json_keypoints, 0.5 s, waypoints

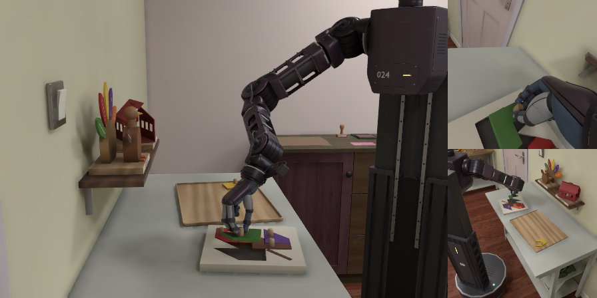R 547 -170 86, 7 19 -98, 92 -39 -1, 10, tips 12 28 105, 20 51 105, 5 50 105, -8 34 54, -18 33 49. Base. Camera 1326 472 489, -73 -65 -21, -67 75 0
{"arm": {"points": [538.4, -193.1, 203.7, 533.4, -164.5, 86.4, 560.7, -176.0, 86.1], "thumb": [12.4, 28.3, 104.8], "index": [19.9, 51.1, 105.5], "middle": [5.0, 50.1, 105.2], "ring": [-8.1, 33.7, 53.8], "little": [-17.8, 32.9, 48.6]}, "base": [0.0, 0.0, 0.000]}

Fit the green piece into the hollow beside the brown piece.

{"arm": {"points": [541.3, -176.7, 182.7, 536.7, -148.9, 65.3, 560.9, -157.9, 65.1], "thumb": [12.4, 31.6, 104.9], "index": [20.2, 49.0, 104.8], "middle": [5.0, 49.0, 104.9], "ring": [-8.1, 33.8, 53.6], "little": [-17.5, 32.9, 49.2]}, "base": [0.1, 0.1, 0.000]}
